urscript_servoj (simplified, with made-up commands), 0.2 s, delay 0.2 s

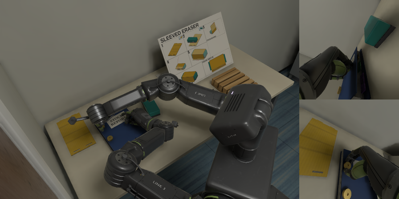R joints 103 0 -105 53 -106 95 -77, 622 -52 845, -1 1 -100, 62 -79 -1, 19, tips 15 30 124, 23 64 124, 6 64 124, -10 42 57, -21 41 51. L joints 103 -3 -112 104 -161 81 -97, 509 -130 840, 70 12 -70, -61 59 -52, 0, tips 12 -46 122, 21 -51 126, 4 -52 127, -12 -47 122, -28 -85 109. Torso joints 231. Base. Camera 60 478 1748, 34 -61 -72, -90 -42 -7
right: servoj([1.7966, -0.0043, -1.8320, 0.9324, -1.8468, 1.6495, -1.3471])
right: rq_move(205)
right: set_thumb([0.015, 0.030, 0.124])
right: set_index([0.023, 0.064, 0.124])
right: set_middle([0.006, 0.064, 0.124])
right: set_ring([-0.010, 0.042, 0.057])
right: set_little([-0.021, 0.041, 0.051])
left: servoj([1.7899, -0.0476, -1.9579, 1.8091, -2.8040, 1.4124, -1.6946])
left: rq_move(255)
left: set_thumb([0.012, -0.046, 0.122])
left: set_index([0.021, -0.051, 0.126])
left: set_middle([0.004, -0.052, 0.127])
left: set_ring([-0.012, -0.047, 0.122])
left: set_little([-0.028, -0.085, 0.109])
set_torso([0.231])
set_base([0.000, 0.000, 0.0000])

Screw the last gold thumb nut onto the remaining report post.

right: servoj([1.8232, 0.1746, -1.8221, 1.2045, -1.9064, 1.4146, -1.6191])
right: rq_move(188)
right: set_thumb([0.015, 0.027, 0.124])
right: set_index([0.024, 0.067, 0.124])
right: set_middle([0.006, 0.067, 0.124])
right: set_ring([-0.009, 0.041, 0.057])
left: servoj([1.7795, -0.0482, -1.9685, 1.8049, -2.7970, 1.4033, -1.6956])
left: rq_move(254)
left: set_thumb([0.015, -0.047, 0.122])
left: set_index([0.020, -0.043, 0.123])
left: set_middle([0.005, -0.047, 0.124])
set_base([0.000, 0.000, 0.0002])
